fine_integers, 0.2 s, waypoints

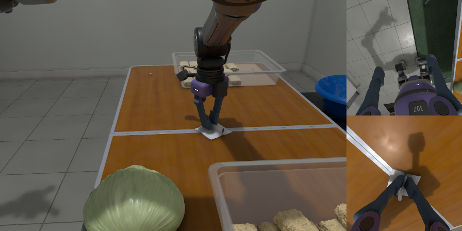R 309 -608 18, 2 -3 -100, 55 -83 4, 2. L 524 -9 286, 0 0 -100, 0 -100 0, 100. Camera -367 -488 370, 90 -4 -44, -5 -100 -2
30915,-60791,1797,29739,8967,164,231,52398,-942,28578,-31412,1,-5,10000

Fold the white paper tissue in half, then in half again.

30952,-60804,3893,28541,8611,719,345,52362,-903,28625,-31417,-1,-16,10000
